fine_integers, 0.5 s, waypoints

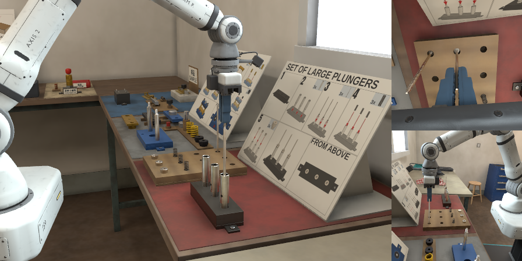R 593 199 126, 0 0 -100, 19 -98 0, 4. Camera 403 -899 392, 10 96 -26, 99 -11 -2
59341,19891,12589,31262,2961,-31,428

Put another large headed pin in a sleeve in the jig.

58981,18484,16654,31263,2959,-26,0
